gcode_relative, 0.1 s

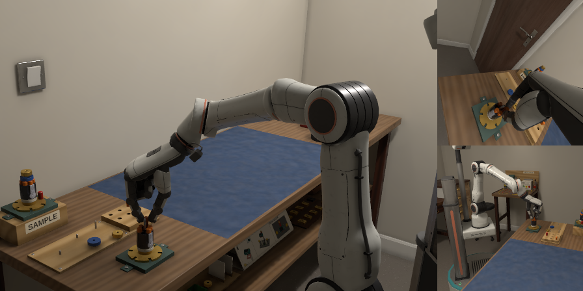R 447 -378 112, 3 -1 -100, 100 -8 3, 0, tips 21 51 176, 23 80 178, 9 65 89, -14 61 80, -31 59 72. Base. Camera 380 789 703, -9 -94 -33, -100 8 3

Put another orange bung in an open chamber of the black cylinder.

G91 G1 X-0.1 Y0.6 Z-1.8 A0.0 B0.0 C0.0 S0.1
